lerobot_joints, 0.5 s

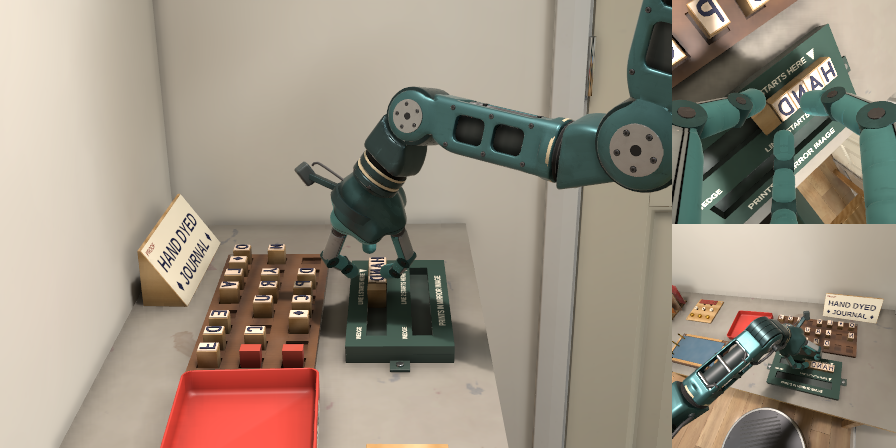R joints 56 2 93 15 -62 104, 277 -361 73, -18 -47 -86, -97 -6 24, 33, tips 0 -26 153, 20 12 151, -22 13 153. Torso joints 810. Camera 713 736 601, -31 -87 -37, -94 35 -3
{"j1.pos": 56.4, "j2.pos": 1.7, "j3.pos": 92.6, "j4.pos": 15.0, "j5.pos": -61.8, "j6.pos": 103.7, "grip.pos": 23, "thumb_x.pos": 0.0, "thumb_y.pos": -25.6, "thumb_z.pos": 152.6, "index_x.pos": 20.4, "index_y.pos": 11.8, "index_z.pos": 151.4, "middle_x.pos": -22.5, "middle_y.pos": 13.0, "middle_z.pos": 152.7, "t1.pos": 809.8}

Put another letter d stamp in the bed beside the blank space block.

{"j1.pos": 55.4, "j2.pos": 16.3, "j3.pos": 73.7, "j4.pos": 14.7, "j5.pos": -58.2, "j6.pos": 103.9, "grip.pos": 24, "thumb_x.pos": 0.0, "thumb_y.pos": -25.1, "thumb_z.pos": 152.2, "index_x.pos": 22.2, "index_y.pos": 13.3, "index_z.pos": 152.7, "middle_x.pos": -21.9, "middle_y.pos": 12.7, "middle_z.pos": 152.3, "t1.pos": 809.8}
